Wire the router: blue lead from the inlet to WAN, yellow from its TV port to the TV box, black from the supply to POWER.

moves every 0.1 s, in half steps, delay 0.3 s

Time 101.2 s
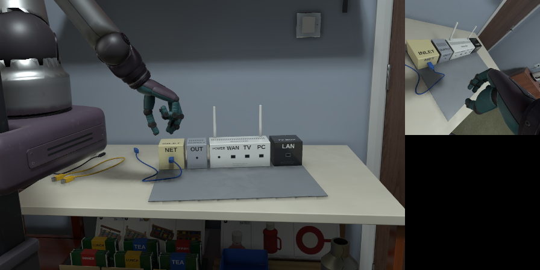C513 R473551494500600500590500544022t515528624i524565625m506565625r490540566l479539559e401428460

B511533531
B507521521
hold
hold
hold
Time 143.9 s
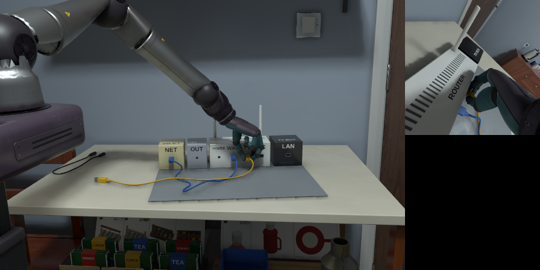C513 R532583536503600502600497504009t516535624i524559626m508559625r490543556l478542551e445473500

hold
R497496510502498500500t506530486i497484493m497483490
R497494518t506532484i497483492m497482489
R497494522504498500500t507533484m499482490
R498494524506498500500m501484492
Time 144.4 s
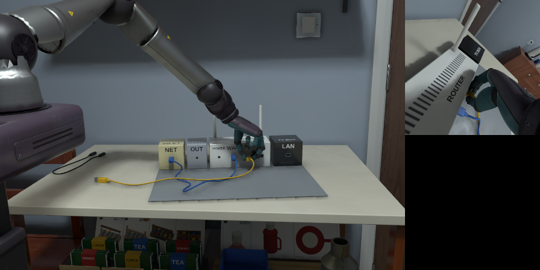C513 R532583536500600502600500504009t516535624i524559626m507559625r490543556l478542551e447473499

R498494524508496497500m496482490
R495494520508494495500t507534483i497484493
R495494518506496500500
R495494518502498504500
Rt509534483i496485494m495481489
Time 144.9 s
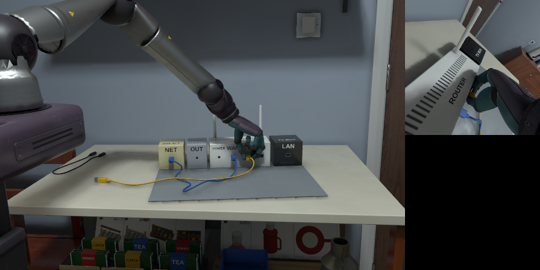C513 R533583538500600504600500505009t514534624i524558625m508558624r490543556l478542551e447473499

hold
hold
R495494514504500500500t512534483i498484493m500483491
Rm501484492
hold
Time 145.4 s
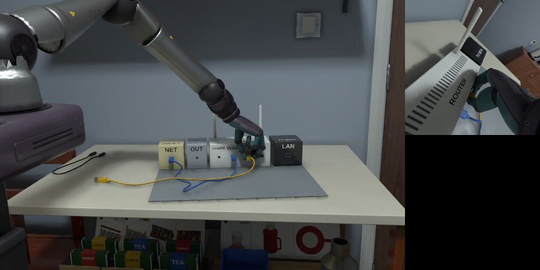C513 R533583538498600504600501506009t513534624i523558625m504558624r490543556l478542551e448473498

hold
R495496516506498502500
R495496516510500505500
R497496516513500507500
R497496514515500507500
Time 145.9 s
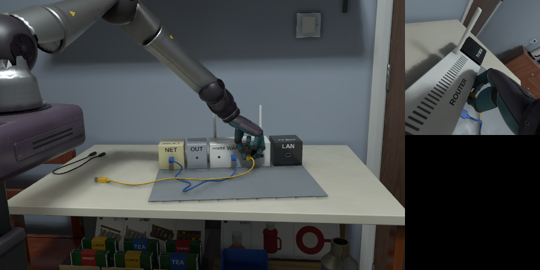C513 R533583538498600504600502505009t513534624i524558625m505558624r490543556l478542551e449473498

R497496514512498501500
R495496516510496497500t513535483m500483491
R495494516504498498500
R495494516500502502500m502485492
R495494514498504502500m505489494
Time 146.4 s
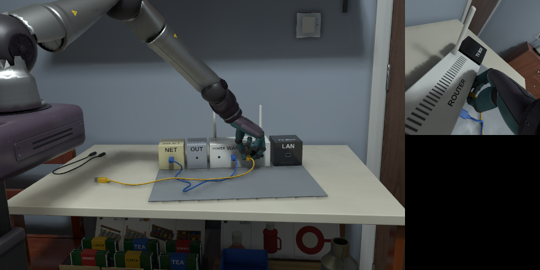C513 R533583538495599511600505505009t513534624i524558625m504558624r490543556l478542551e452471496

hold
Ri496483493m502486493
Rm501485492
hold
hold
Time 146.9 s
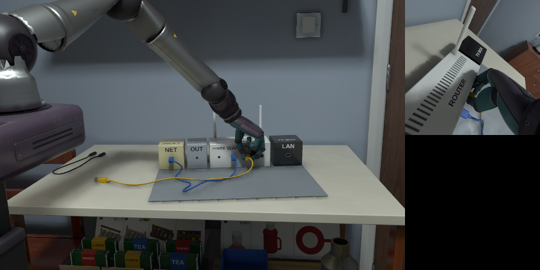C513 R532583539494599510600506503009t516534624i525558625m505558624r490543556l478542551e452471496

R498496506i497482492m498483491
R498496500
R499498492
R499498488m502486492
Rm502487493
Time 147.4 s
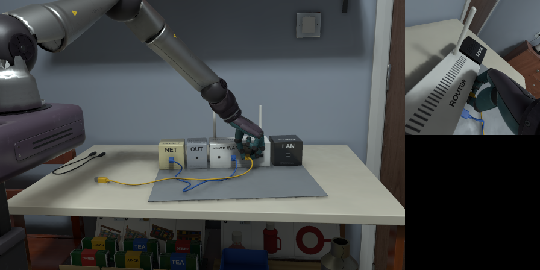C513 R532583539494599510600506503009t516534624i524558625m505557624r490543556l478542551e452471496

hold
R500498494t507535482m498485491
Rm500486492
Rt506535483m503488494
Rt500535483i495481492m504489495
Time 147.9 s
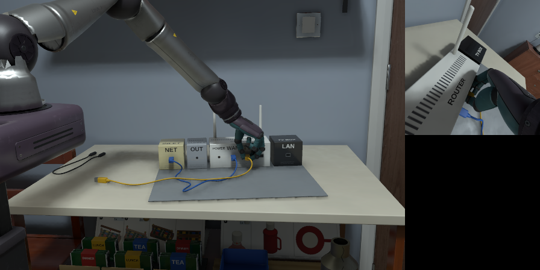C513 R532583538494599510600505504009t519534624i525559625m503556624r490543556l478542551e452470495

Rt500534484m502489495
Rt498526490i496486495m500493497r500500502l500499501
Rt495510497i498496498m501501500r500499504l501499503
Rt495498500i499503500m501507502r500499506l501498507
Rt494496500i499503500m501508502r500499504l500499505
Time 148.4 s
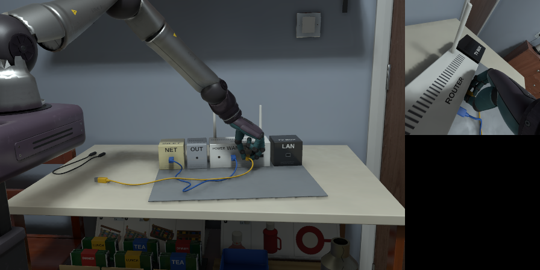C513 R532583537494599510600505503007t520535624i526559626m505555623r490543556l478542551e452470495

Rt495496500i499503500m501507502
Rt497497500i499501500m501505501r500500502l500500502
Rt500499500m501501500
R500496496t501500500m500499500r500500502
R495482490r500500502l501500501
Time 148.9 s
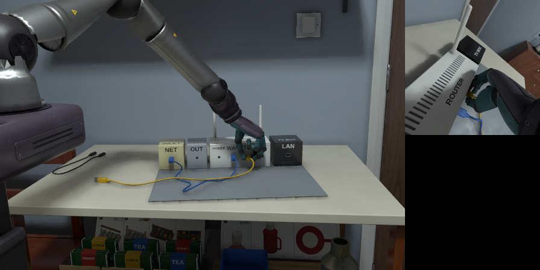C513 R532583537494599510600505503017t514531624i524563626m506563625r490541562l478540557e452470495

R489464483500498500500
R458442471500490496500r500499501
R425428461499478492500r500499501
R387432457501466488500
R363446457501456486500
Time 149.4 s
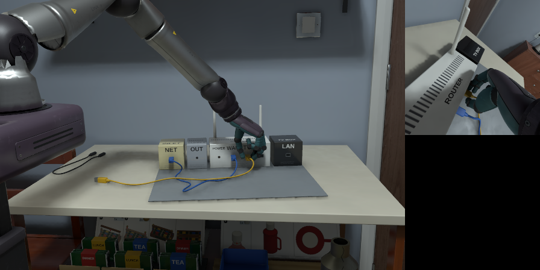C513 R531579535495599510600505505018t515531624i524563626m506563626r490541565l479539559e450465494

R347466460503450484500
R341478465503446484500
R340490469505442482500e374478504
R342496471507440482500e376494508
R344502470509438483500e384508510
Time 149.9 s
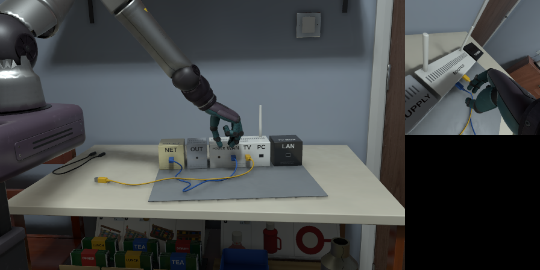C513 R505569528502599511594495533017t515531624i524563626m506563626r490540566l479539559e429449493

R344506472511438483500e394518509
R346512472513438485500e405530512
R346516472515438485500
R348524472517440487500
R348532472517442489500
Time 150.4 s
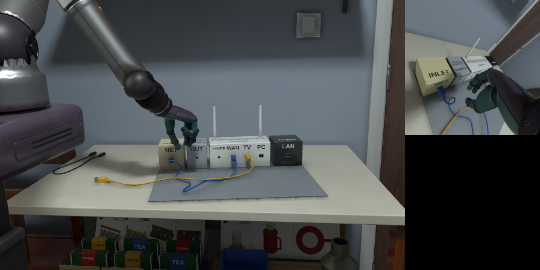C513 R477569524508598518574482565017t515531624i524563626m506563626r490540566l479539559e406450494

R348542472517446491500e421584521
R352550474516448493500e419594519
R368556475514456495500
R388558479510466497500
R419550483508480499500
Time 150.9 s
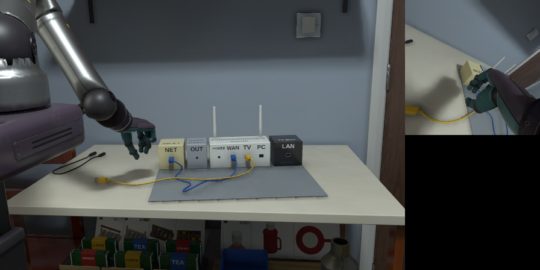C513 R443575519507594532538467587017t515531624i524563626m506563626r490540566l479539559e389463498

R445538490504490500500
R471522492
hold
hold
hold
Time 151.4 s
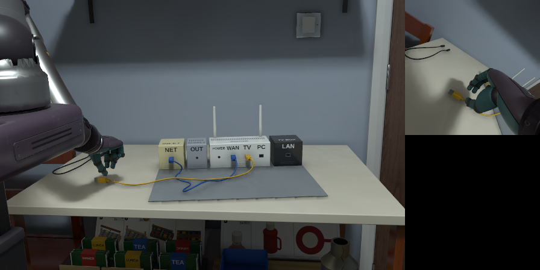C513 R427584517503593538524463590017t515531624i524563626m506563626r490540566l479539559e380476499

R500500498
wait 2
R498504500500498500500
R494510502
R488518505
R486524505500498500500
R488526503
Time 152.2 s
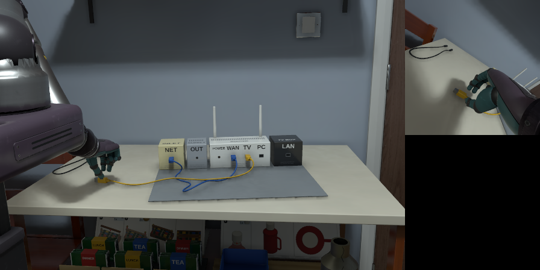C513 R426585517503593538524463590017t515531624i524563626m506563626r490540566l479539559e380477500

R494526502
R500518504
R502512506
R503510508m500498500e498506500
R503510510494498502500e500498500
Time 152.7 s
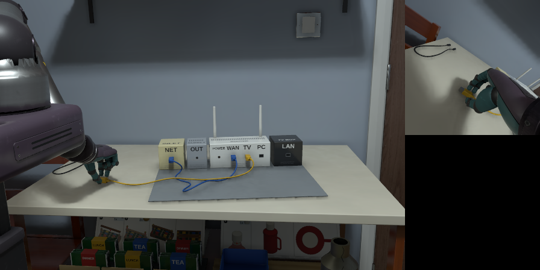C513 R424589518503592538523462590018t515531624i524563626m506564625r490540566l479539559e379480500

R503508510490498503500m500495499
R503508510484500505500i500498499
R503510508478500505500m500496499
R503508508472500508500i500497499m500496499
R502510506468500508500
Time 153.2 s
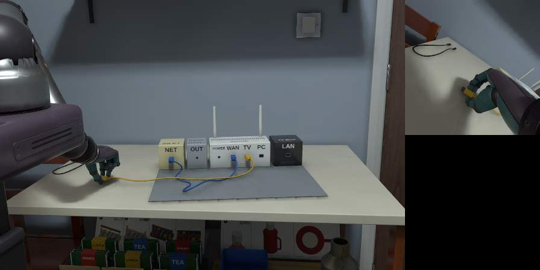C513 R424590521501594535523466591017t515532624i524564626m506564626r490540566l479539559e380479500

R505508508464500508500t500497501
R505506508462500509500t500496501i499499500
R505504508460500509500t500496502m500499500
R504504506470500506500t500495502
Rm499500500
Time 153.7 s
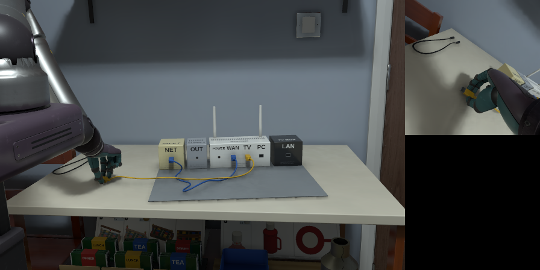C513 R424591522496599515524487596013t515533623i524562625m506561625r490540566l479539559e385467498

Rt500495501i500501500m500501500
hold
Rt501495501m500502500
hold
Rm500502501
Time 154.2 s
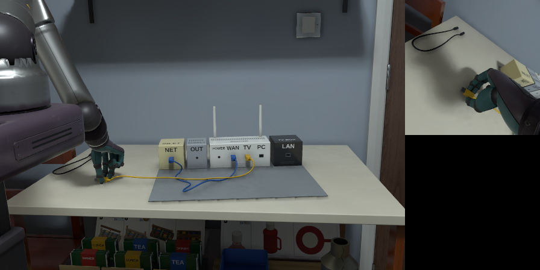C513 R424592522493600502524500597015t515532625i523562625m506561625r490540566l479539559e390460497

Rt500504500i500496500m500497501
Rt500505500
R502502494t500506499i500496500m500496500
Rt500502499i500501500m500498500
Rt500510497i500496499m500497499r500500499
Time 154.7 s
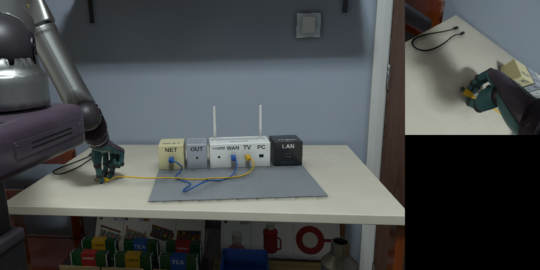C513 R425591522493600502524500597013t515532625i523561625m506560625r490540566l479539559e390460497

Rt501517494i499492497m500493497r500500497l500500498
Rt502523492i498488496m499490496
Ri498489496m499490495r500500497l501500497
Rr500500497
R502498496l501501498
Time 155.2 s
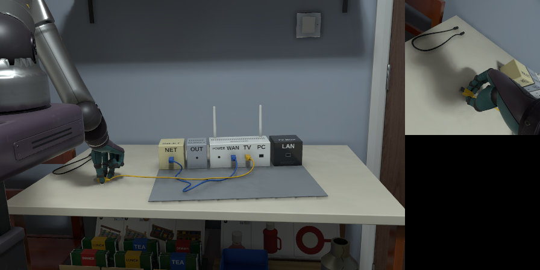C513 R425591522493600502524500597010t515535624i524560625m506560625r490540564l479539558e390460497

R502492496t503520492m500490496r500500497l500500498
R502480496
R502468498r500501497l500500498
R502456498e500456476
R502450498r500501498l500501498
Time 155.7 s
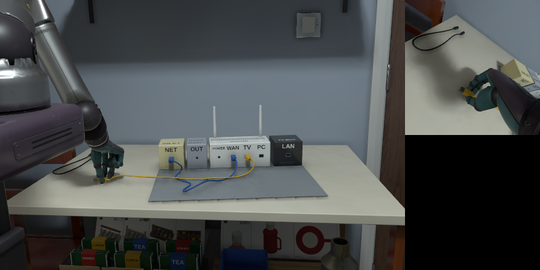C513 R424591522493600502524500597010t515535624i524560625m506560625r490540560l479540554e390459497

R502462498
R502476498
Rr500501499l500501499
hold
hold
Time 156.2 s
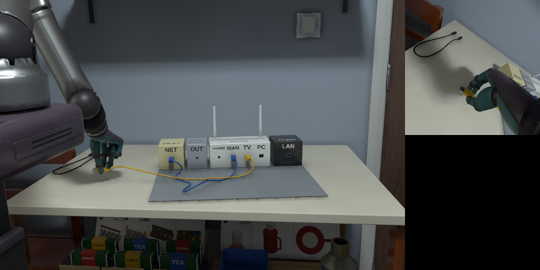C513 R425583522493600502524500597010t515535624i524560625m506560625r490541557l478541552e391451492

Rr499501499
R504498498t503524490i498487495m499488494
R516494495500504500500t503526489i498486495m499487494
R538490491500510500500
R573482487502520500500t504527489
R607476481502528500500
R633474477502536498500e571488507
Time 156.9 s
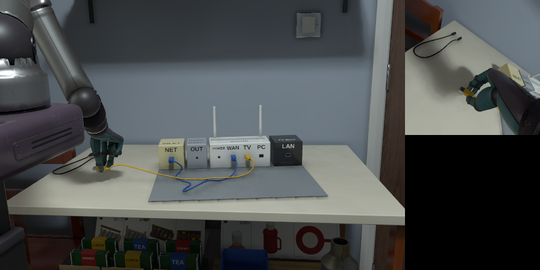C513 R427582521493600502526500597009t515535624i524560625m506560625r490543556l478542551e392450492

R648476472502540498500e577492507
R654480472502542498500e581496507
R656482471502542498500e589500506
R658486471502542498500e590502504
R658490469502544498500i497485494e590506502
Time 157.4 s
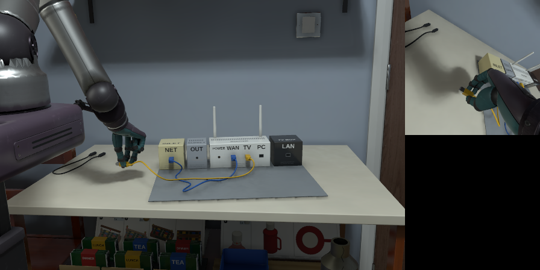C513 R451578517495600504548499588009t515536624i524560625m506560625r490543556l478542551e406448493

R658492471502544498500e590510500
R658494471502544498500e590512498
R658496471502542498500e588514496
R658498471500542496500e588518492
R658498471500542496500e587520488
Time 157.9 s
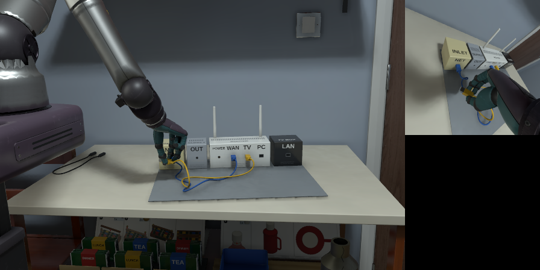C513 R483576512497600507571497570009t515536624i525559625m506560625r490543556l478542551e425449493

R658498471500542496500e589522484
R656500471502544496500
R656500471502544496500
R656502471500544496500
R656502471500542496500
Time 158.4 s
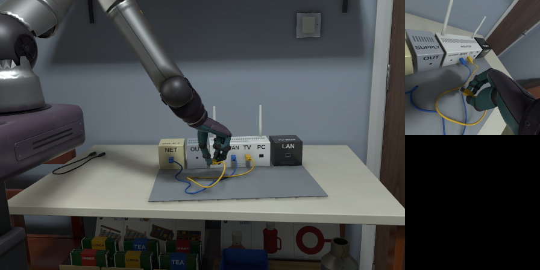C513 R511576507500600507587496549009t515536624i525559625m506560625r490543556l478542551e443452491

R656504471500542496500
R652504472502542496500
R639506475502538498500
R619506478500534498500
R589504482500524498500
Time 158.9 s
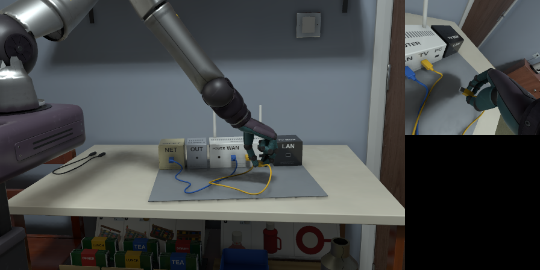C513 R543577502504600506597494522009t515536624i525559625m506560625r490543556l478542551e462459483

R559502488500518498500
R534500494t504523491i496486495m500488495
Rt503518494i497489496m500491496
R504498498
R500498498500500498500t503519493
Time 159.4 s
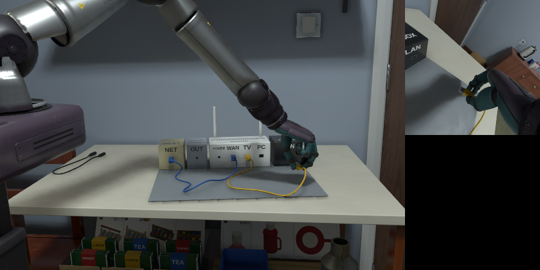C513 R563578498506600505600494502009t515536624i525559625m506560625r490543556l478542551e473465477

hold
hold
Rt503521492i498488495m499491496
hold
Rt503522491m500490495
